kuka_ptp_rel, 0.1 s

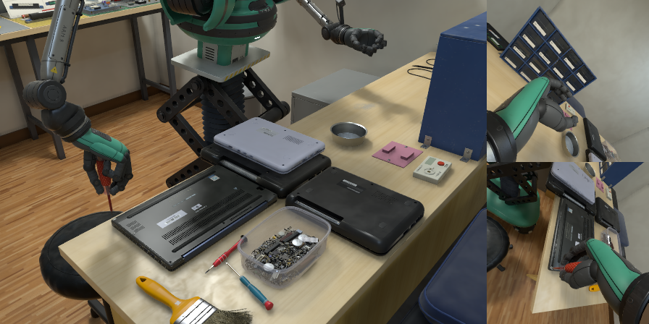R joints 7 128 -82 91 17 58 25, 135 -633 97, -3 -19 -98, 54 82 -18, 10, tips 16 32 124, 25 58 126, 7 56 125, -10 43 56, -22 42 51. L joints -66 59 31 137 41 22 95, 363 211 207, 37 -93 -2, -93 -36 -3, 42, tips 15 -18 124, 23 -75 126, 6 -75 125, -10 -40 66, -21 -39 60. Torso joints 229. Base. Camera 765 -1092 584, -47 72 -51, 84 54 -2

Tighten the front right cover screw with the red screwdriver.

R: PTP_REL {A1 -1.04, A2 -0.70, A3 2.59, A4 -1.27, A5 -6.23, A6 2.46, A7 -5.91}
R: GRIP(0.6)
L: GRIP(42.0)
